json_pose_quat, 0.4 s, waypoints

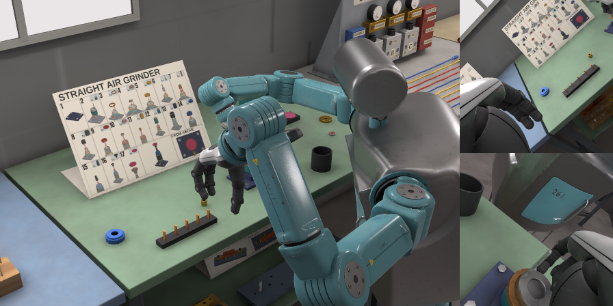R 451 -230 60, -11 -9 -99, -73 68 2, 35, tips 13 13 113, 16 82 116, 6 45 63. L 491 328 291, 0 -1 -100, -71 71 0, 56, tips 15 -12 124, 21 -82 125, 4 -83 125. Base. Camera 413 1202 861, 6 -88 -48, -100 -6 -1
{"right": {"position": [0.451, -0.230, 0.060], "rotation": [0.068, 0.398, -0.915, 0.020], "gripper": 0.035, "thumb": [0.013, 0.013, 0.113], "index": [0.016, 0.082, 0.116], "middle": [0.006, 0.045, 0.063]}, "left": {"position": [0.491, 0.328, 0.291], "rotation": [0.001, 0.382, -0.924, 0.002], "gripper": 0.056, "thumb": [0.015, -0.012, 0.124], "index": [0.021, -0.082, 0.125], "middle": [0.004, -0.083, 0.125]}, "base": [0.000, 0.000, 0.000]}

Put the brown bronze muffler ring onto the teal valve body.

{"right": {"position": [0.451, -0.229, 0.076], "gripper": 0.038, "thumb": [0.014, 0.011, 0.117], "index": [0.017, 0.083, 0.119]}, "left": {"thumb": [0.016, -0.011, 0.124]}}
